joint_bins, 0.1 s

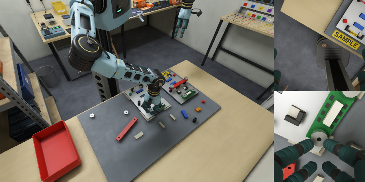R joints 68 57 -104 94 70 -63 45, 437 -317 83, 0 -9 -100, 100 -1 0, 12, tips 18 -15 130, 19 13 130, -19 12 130, -19 -11 130. L joints 96 52 -97 113 -87 87 -29, 436 183 315, 0 0 -100, 0 -100 0, 112, tips 19 66 131, 19 -66 131, -19 -66 131, -19 66 131. Torso joints 867. Base. Camera 550 -733 716, -29 60 -75, 91 42 -1

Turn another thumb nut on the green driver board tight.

130 128 125 129 128 132 86 22 128 126 129 128 131 130 128 132 129 128 124 129 128 128 128 128 128 128 128 255 128 128 128 128 128 128 128 128 128 128 128 128 128 128 128 128
